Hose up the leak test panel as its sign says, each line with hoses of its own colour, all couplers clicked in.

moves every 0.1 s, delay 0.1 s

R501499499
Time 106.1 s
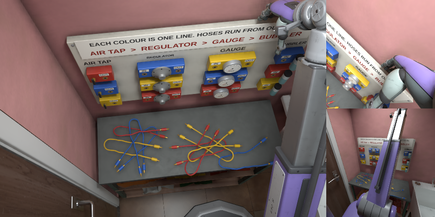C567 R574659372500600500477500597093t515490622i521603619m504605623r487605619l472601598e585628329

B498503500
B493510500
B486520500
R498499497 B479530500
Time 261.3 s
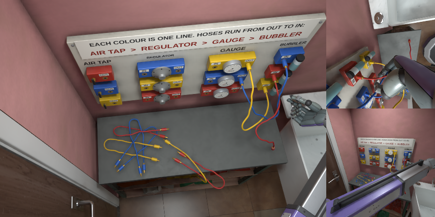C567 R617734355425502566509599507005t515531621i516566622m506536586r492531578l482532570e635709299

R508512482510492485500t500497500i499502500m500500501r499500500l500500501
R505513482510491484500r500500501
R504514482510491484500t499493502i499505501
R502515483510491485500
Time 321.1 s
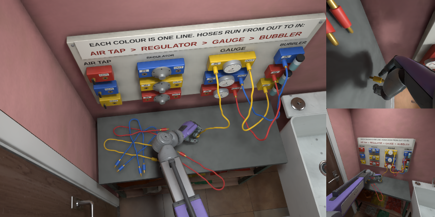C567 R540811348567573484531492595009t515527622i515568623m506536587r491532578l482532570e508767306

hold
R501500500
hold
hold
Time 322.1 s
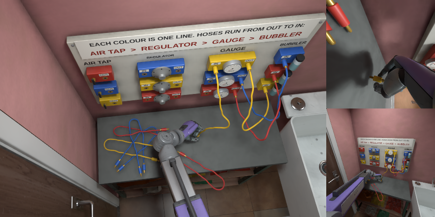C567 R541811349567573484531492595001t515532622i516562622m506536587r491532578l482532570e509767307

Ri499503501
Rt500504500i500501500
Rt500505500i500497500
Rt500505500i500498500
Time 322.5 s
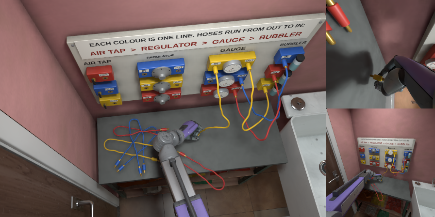C567 R541811349567573484531492595000t515537622i516564622m506536587r491532578l482532570e509767307

Rt499501499i499504500
Rt501508496i501496499m500499498r500499498l501500499
Rt501513494i501490498m500498496r500499496l501499496
Rt501514495i502487497m500498496l502499496
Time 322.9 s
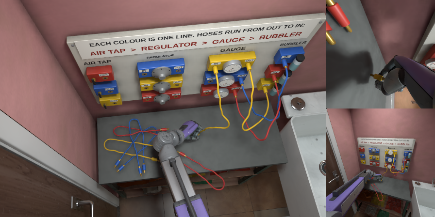C567 R541811349567573484531492595000t516540621i516564622m506536587r492531577l482532570e509767307

Rm500498496r500499496l502499496
Rt501514495i502489497m500498496r500499496l502500496
Ri502489497m500498496r500499496l501499496
Rm501498496r500499496l501499496
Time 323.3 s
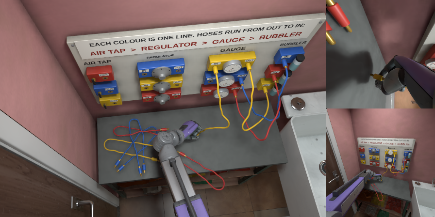C567 R541811349567573484531492595000t516541622i516561622m506535584r492530573l484531564e509767307

Rm501498496r500499496l500499496
Rm500498496r500499496
Rm500499496r500499496
Rt501512495i501490498m500499497r500500498
Rt500503498i500496500m500500501r500501503l500501504
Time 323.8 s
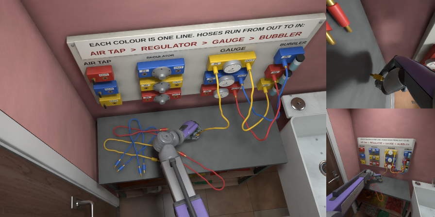C567 R541811349567573484531492595000t516541622i516561622m506534581r492529568l483530559e509767307

Rt499492500i499502500m500501505r500500505l499502509
Rt499489500i499504500m500501505r499502508l499501508
Rt499490500i499505500m500501504r499502506l500501504
Rt500494500m500501503r499502504l500501502
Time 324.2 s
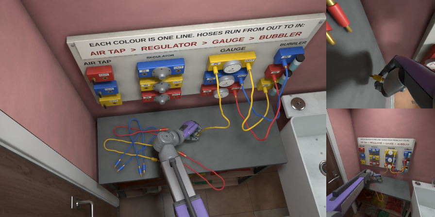C567 R541811349567573484531492595000t515534622i516563622m506535584r492529574l482531566e509767307

Ri500501500m500501502r500501502l500501502
Rt501500500l500501504
hold
hold
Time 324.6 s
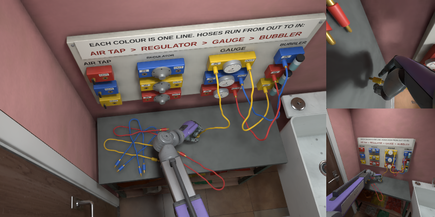C567 R541811349567573484531492595007t515528622i515566623m506536587r491531578l482532569e509767307

R500498499
R500497500
R500497500
hold
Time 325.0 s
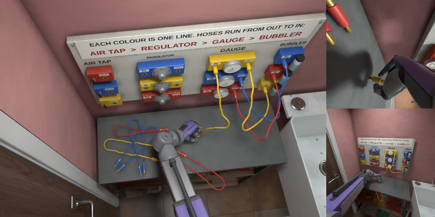C567 R540811349567573484531492595007t515529622i515566623m506536587r491532578l482532570e509766307

R500499499
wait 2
Rt500501500i500501500
Rt500504500i500498500
hold
Rt500504500
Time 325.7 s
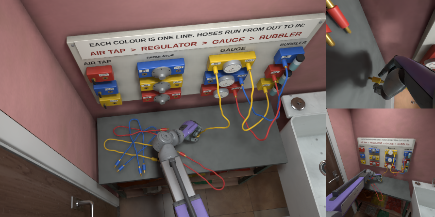C567 R540810349567573484531492595006t515530622i515566623m506536587r491532578l482532570e508766307

Rt500504500i501497499
Ri501495499
Rt500503500i500499500
Rt499500500i499506501
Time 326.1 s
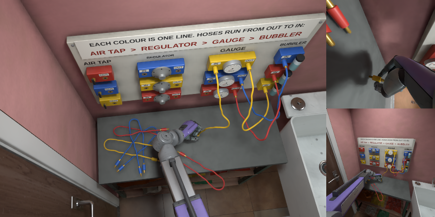C567 R540810349567573484531492595000t515534622i516562622m506536587r491532578l482532570e508766307

Rt501510496i501496499m500499498r500499497l500500499
Rt502520492i503482495m500498496r500499496l501499496
Rt503524489i504475492m500498496r500499496
Rm500498496r500499496l502500496
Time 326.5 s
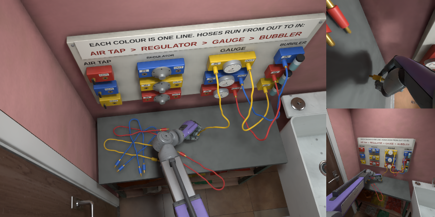C567 R540810349567573484531492595000t515539620i516563622m506535585r491531577l482532568e508766307

Rt503522489i503476492m500498496r500499496l502500496
Rt503523489m500498496r500499496l501500496
Rt504524488i504476491m500499496r500499496l501499496
Rm500499496r500499496l500499496
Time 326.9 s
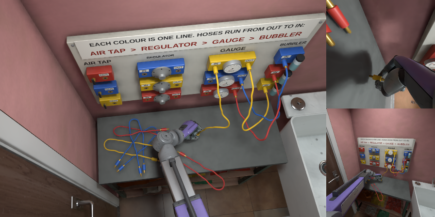C567 R540810349567573484531492595000t515539621i516562622m506533581r492530572l484531563e508766307

Rm501499496r500499496
Rm501499496r500499496l500500498
Rt502513495i502488497m500500499r500500499
Rt500499500i500499500m499501502r500501502l500500502
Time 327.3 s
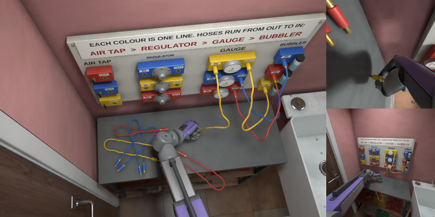C567 R540810349567573484531492595000t515539621i516562622m507532576r492528568l483530558e508766307

Ri500501500
Rt500499500m500500502
hold
Rt500499500i500501500
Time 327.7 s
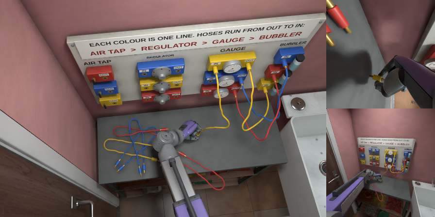C567 R540810349567573484531492595000t515537621i516564622m506533579r492529570l483530560e508766307

Rt500495500i500505500
Rt500489500i499508500m500501503r500501503l500500502
Ri499507501m500502504
Rt500494501m500503505r500501503l499501507
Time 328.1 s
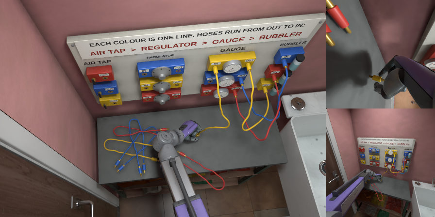C567 R540810349567573484531492595007t515530621i515570622m507534581r492530572l483530561e508766307

Ri500501500m500501503r499501505l499501507
Ri500499500m500501503r499501503l500501504
Ri500498500r500501503l500501502
Ri500498500m500501502l500501502
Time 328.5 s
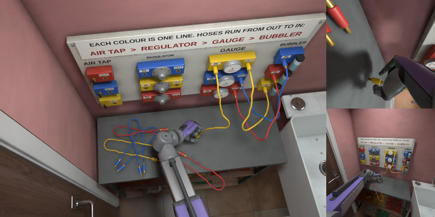C567 R540810349567573484531492595013t515526622i515572623m507536585r491531577l482531567e508766307

R500499500r500500501
R498498500l500501503
R498497500
hold
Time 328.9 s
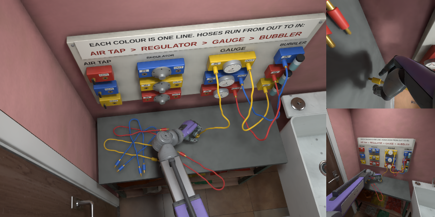C567 R540810349567573484531492595012t515526622i515570623m507536587r491532578l482532570e508766307

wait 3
Rt500502500i500496500
Rt500505500i501493499
R500499500t500505500
Rt500505500
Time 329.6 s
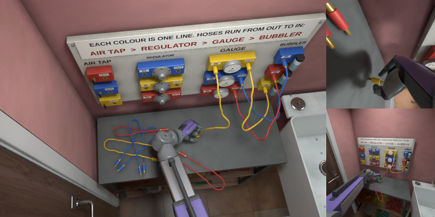C567 R540810349567573484531492595008t515528622i515566623m507536587r491532578l482532570e508766307

Rt500505500i500501500
Rt500505500
Rt500505500
Rt500504500i500501501
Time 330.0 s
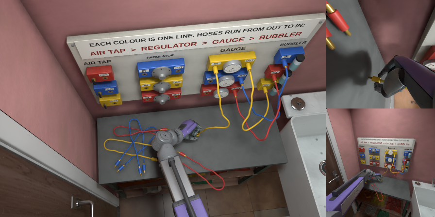C567 R539810349567573484531492595001t515534622i516564622m507536587r491532578l482532570e508766307

Rt500505500i499505501
Rt500505500i499505501
Rt500505499
Rt500505499
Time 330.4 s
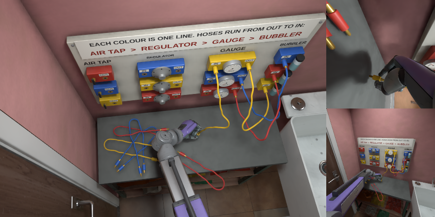C567 R539810349567573484531492595000t515539623i515569623m507537587r491532578l482532570e508766307

Rt501510496i502487498m500499498r500499498l501500499
Rt499501500i500496500m500499500r500500499l500500501
Rt499502499i500496500
Rt501514494i502487498m500498497r500499497l501500499
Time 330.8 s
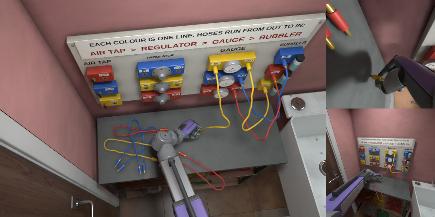C567 R539810349567573484531492595000t516540622i515567623m507537587r491531578l482532570e508766307

Rt503525487i504476494m500498496r500499496l502499496
Rt504529484i505473492m500498496r500499496
Rm500498496r500499496l502499496
Rt504530483i499474490m500498496r500499496l502499496
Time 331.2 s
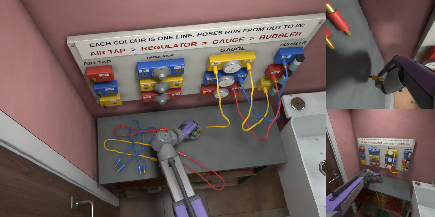C567 R539810349567573484531492595000t516540622i521563623m506536585r491531575l483531567e508766307

Rt506528486i491480492m500498496r500499496l501499496
Rt508527486m501498496r500499496l501499496
Ri499475490m501498496r500499496
Rm501499496r500499496l501500498
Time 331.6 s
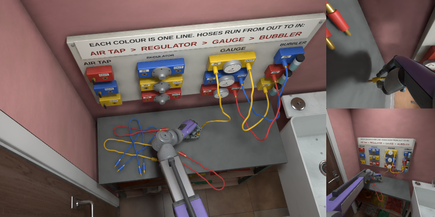C567 R539810349567573484531492595000t510541622i521561623m506537582r492529571l484530562e508766307

Ri502473490m500499496r500499496l500501498
Rt506525488i504476492m500499496r500499496
Rt504517493i503483496m500499496r500500496l500501499
R501499499t502513495i502487497m500499496l500501498
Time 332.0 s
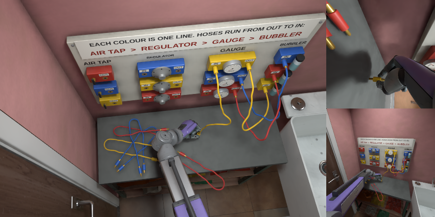C567 R539810349567573484531492595000t511541622i516563622m506537579r492528567l483530558e508766307

R501498499m500499496r500500497
Rt502515494i502489497m500499496r500500497
R501498500r500501498
hold
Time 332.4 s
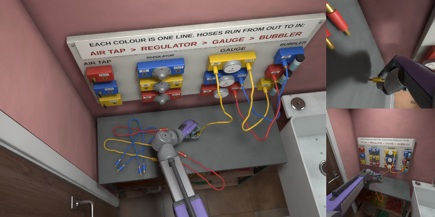C567 R539810349567573484531492595000t509539622i516562622m506536575r492528564l483531556e508765307

Rt503515494m500498498l501500501
hold
hold
Rt503509497i500494499
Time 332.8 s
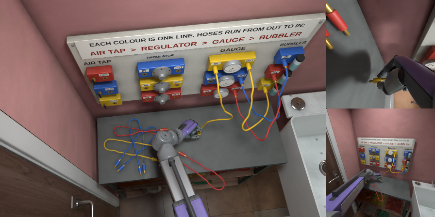C567 R539809349567573484531492595000t507540622i518561622m506534573r492529564l483531556e508765307

Rt501501500i500499500m500501500r500500499l499500500
Rt501500500i500501500r500500499l499500500
Rt501500500i500501500r500500499l501500500
Rt500500499i500501500r500500501l501500500
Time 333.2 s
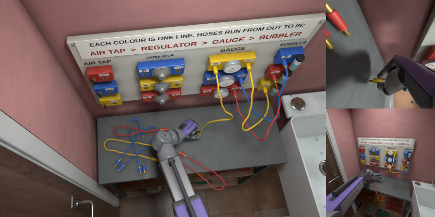C567 R539809349567573484531492595000t507538622i517562622m506535573r492529564l482531556e508765307

Rt500499499i500501500r500500501
Rt500496499i500504500
Rt504490500i499507501m500500506r500500504l500500506
Rt505490500i498507500m500501507r500499506l500499507
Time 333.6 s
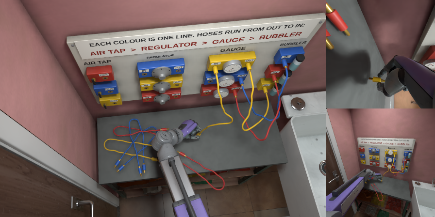C567 R539809349567573484531492595000t507536622i517564623m506535573r492529565l483531556e508765307

Rt505494500i498503500m500501507r499501509l500500506
Rt504498500i499499500m500501506l500500506
Ri500498500m500501503r499502505l500502508
R499498499i500498500m500501503r500502504
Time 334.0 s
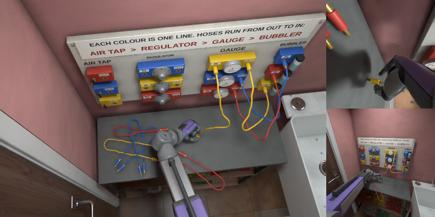C567 R539809349567573484531492595010t513528622i515570623m506536581r492529573l483531564e508765307

R496493500t501500500m500500504
R492489501l500501502
R489486502m500500502
R488486501l500500501
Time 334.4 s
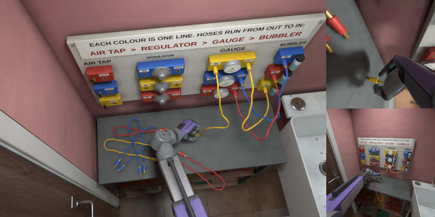C567 R538807349567573484531492595010t515527622i515568623m506536586r492532578l482532569e506764307

R487487496
R489491492
R494495493
hold
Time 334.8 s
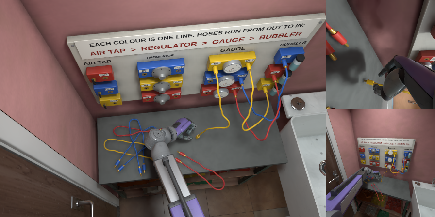C567 R532803348567573484531492595010t515527622i515568623m506536586r492532578l482532570e502760306

hold
R501499500
hold
hold
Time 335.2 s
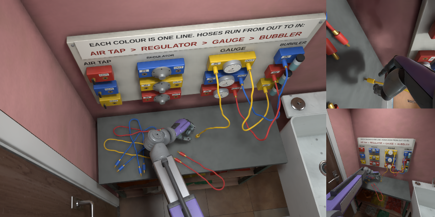C567 R532802348567573484531492595010t515527622i515568623m506536586r492532578l482532570e501759306

hold
hold
R507505504498502498500
R512511507496504496500
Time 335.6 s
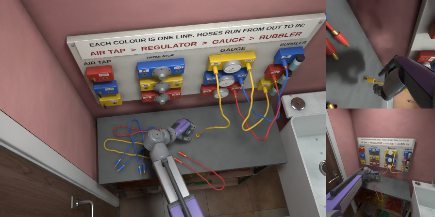C567 R532802348567572484531492595010t515527622i515568623m506536586r492532578l482532570e501759306

R516516507495504495500
R517516503496503496500
R515514499498502498500
R512510497
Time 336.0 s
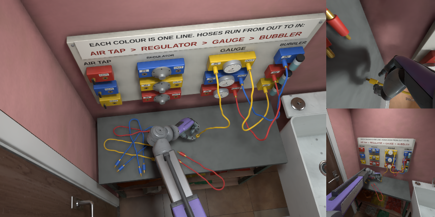C567 R538809350570567476536496593010t515527622i515568623m506536586r492532578l482532570e503765312

R508506497
hold
hold
hold
R499499497
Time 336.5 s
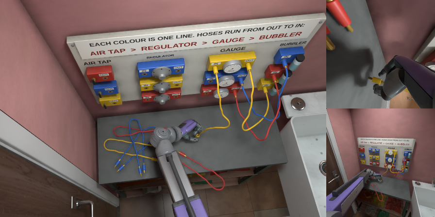C567 R541811349570567475536496593010t515527622i515568623m506536586r492532578l482532570e506768312

R499499495
hold
hold
hold
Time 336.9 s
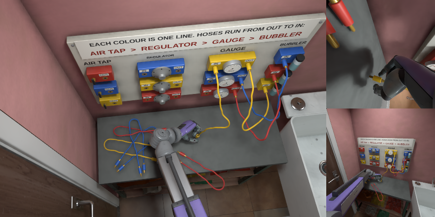C567 R540811348570567475536496593010t515527622i515568623m506536586r492532578l482532570e505768311

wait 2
Rt500503500i500495499
Rt500504500i500494499
Rt500504500i500496499
Rt500504500i500501500
Rt500504500
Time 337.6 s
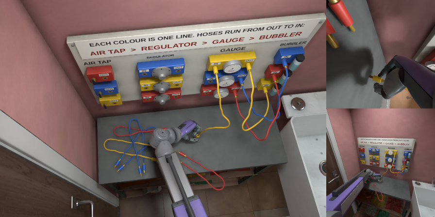C567 R540811348570567475536496593003t515531622i516563622m506536587r492532578l482532570e505768311

Rt500504500
Rt500504500i499506501
Rt500504500
hold
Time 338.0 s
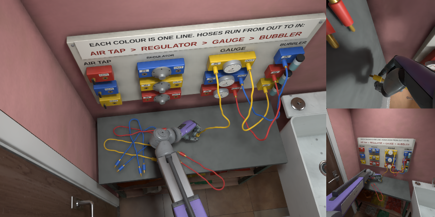C567 R540811348570567475536496593001t515536622i515568623m506536587r492532578l482532570e505768311

Rt500503500
Rt500503500
Rt500503500
Rt500503500
Rt500504500
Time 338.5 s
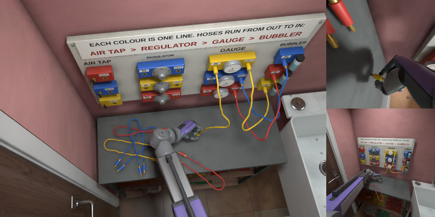C567 R540811348570567475536496593000t515539622i515570623m506537587r492532578l482532570e505768311

hold
Rt500501499i501496500
Rt500504498i501491499m500498497r500499498l500500499
Rt499502500i500497500m500499500r499500500l500500501
Rt500504498i500496499
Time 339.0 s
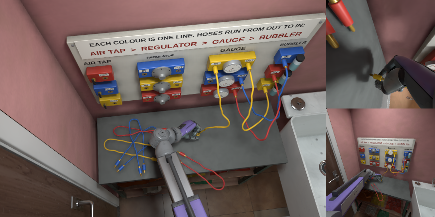C567 R540811348570567475536496593000t515540622i515566623m506536586r492531577l482532569e505768311

Rt502516493i502486497m500499498r500499497l501500499
Rt503525487i504475493m500498496l502499496
Rt504527485i505473491m500498496r500499496
Rm500498496r500499496l502499496
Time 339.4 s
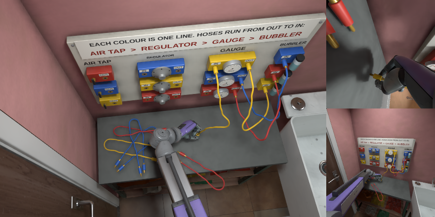C567 R540811348570567475536496593000t516541622i516563622m506536585r491530576l483531567e505768311

Rt504528485i505474491m500498496r500499496l501499496
Rt503528485m500498496r500499496l501499496
Rm501498496r500499496l501500496
Rm501499496r500499496
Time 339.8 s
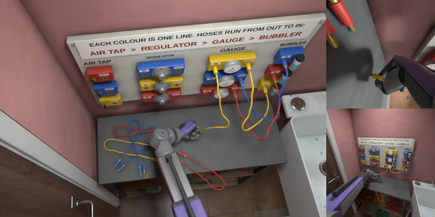C567 R540811348570567475536496593000t516541622i516563622m506535582r492529571l484530561e505768311

Rt502522489i503480494m500499497
Rt501508497i501493499m500500499r500500501l500500501
Rt500499500i500501500m500500501r500501502
hold
Rl500500501
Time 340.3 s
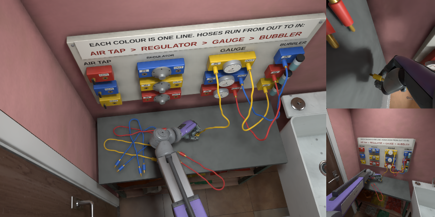C567 R540811348570567475536496593000t516539622i515564622m506535581r492529571l483530561e505768311

Rt500500499i500501500
Rt500498499i500503500
Rt500493499i500505500m500500502r500500502l500500503
Rt500491500i500505500m500501504r500501503l499501504
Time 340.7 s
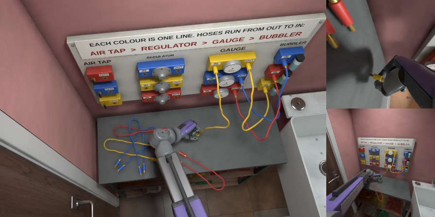C567 R540811348570567475536496593000t516537621i515567623m507535581r492530572l483530562e505768311

Ri500502500r500501503l499501504
Rt499496501i499500500m500501503r500501503
Ri499498500r500501503l500502505
Ri500497500l500502505
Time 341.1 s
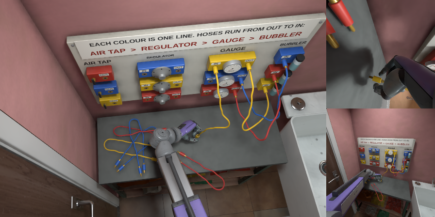C567 R540811348570567475536496593009t515529622i515569623m507536586r492531576l482531566e505768311

R499499500l500501504
R498498500i500498500
hold
hold
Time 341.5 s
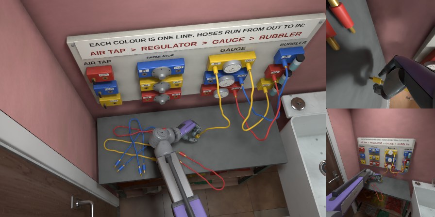C567 R539811348570567475536496593008t515528622i515566623m507536586r492531578l482532570e505768311

hold
hold
hold
hold
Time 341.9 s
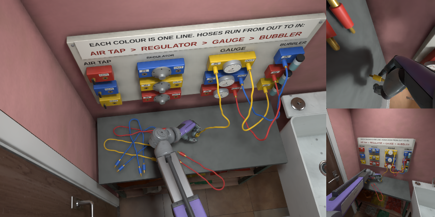C567 R539811348570567475536496593007t515528622i515566623m507536586r492531578l482532570e505768311

R502499500
hold
hold
hold
